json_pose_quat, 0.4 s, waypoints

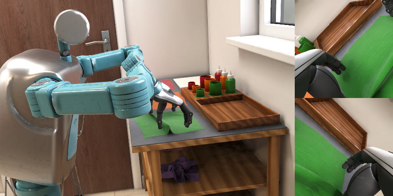R 547 -112 31, 0 0 -100, 100 1 0, 78, tips 15 0 124, 21 93 125, 4 93 125. L 529 84 27, -1 0 -100, -100 0 1, 78, tips 15 0 124, 21 -93 126, 4 -93 126. Base. Camera 417 -1169 442, 4 96 -28, 99 -7 -9
{"right": {"position": [0.547, -0.112, 0.031], "rotation": [0.002, -0.704, -0.711, 0.001], "gripper": 0.078, "thumb": [0.015, 0.000, 0.124], "index": [0.021, 0.093, 0.125], "middle": [0.004, 0.093, 0.125]}, "left": {"position": [0.529, 0.084, 0.027], "rotation": [0.002, 0.709, -0.706, -0.002], "gripper": 0.078, "thumb": [0.015, 0.000, 0.124], "index": [0.021, -0.093, 0.126], "middle": [0.004, -0.093, 0.126]}, "base": [0.000, 0.000, 0.000]}

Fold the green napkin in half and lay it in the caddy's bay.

{"right": {"position": [0.546, -0.110, 0.039], "rotation": [0.002, -0.679, -0.735, 0.000], "gripper": 0.083, "thumb": [0.015, -0.003, 0.124], "index": [0.021, 0.096, 0.125], "middle": [0.004, 0.096, 0.125]}, "left": {"position": [0.523, 0.085, 0.044], "rotation": [0.002, 0.732, -0.682, -0.002], "gripper": 0.084, "thumb": [0.015, 0.003, 0.124], "index": [0.021, -0.096, 0.126], "middle": [0.004, -0.096, 0.126]}, "base": [0.001, 0.000, 0.000]}
